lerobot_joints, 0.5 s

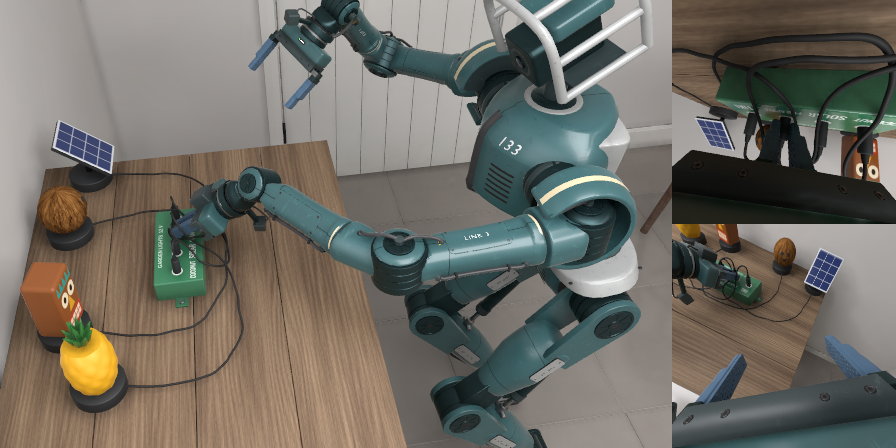R joints 63 53 -23 117 -114 97 -1, 509 -276 1046, 71 18 -68, 53 -78 34, 110. L joints 88 7 -89 59 -130 49 -131, 720 -22 905, 77 -23 -60, 30 95 2, 13. Torso joints 266. Base. Camera 573 1009 1847, -11 -72 -68, -99 15 -1
{"right_j1.pos": 63.0, "right_j2.pos": 53.2, "right_j3.pos": -23.4, "right_j4.pos": 116.6, "right_j5.pos": -114.2, "right_j6.pos": 96.8, "right_j7.pos": -0.5, "right_grip.pos": 100, "left_j1.pos": 88.0, "left_j2.pos": 7.5, "left_j3.pos": -88.6, "left_j4.pos": 59.5, "left_j5.pos": -130.0, "left_j6.pos": 49.2, "left_j7.pos": -131.3, "left_grip.pos": 11, "t1.pos": 266.4, "forward.pos": 0.0, "left.pos": 0.0, "turn_left.pos": 0.0}

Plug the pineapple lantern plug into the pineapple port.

{"right_j1.pos": 62.9, "right_j2.pos": 53.2, "right_j3.pos": -23.3, "right_j4.pos": 116.6, "right_j5.pos": -114.2, "right_j6.pos": 96.8, "right_j7.pos": -0.5, "right_grip.pos": 100, "left_j1.pos": 88.2, "left_j2.pos": 7.5, "left_j3.pos": -88.5, "left_j4.pos": 59.8, "left_j5.pos": -130.0, "left_j6.pos": 49.5, "left_j7.pos": -131.2, "left_grip.pos": 27, "t1.pos": 266.8, "forward.pos": -0.1, "left.pos": -0.1, "turn_left.pos": 0.0}
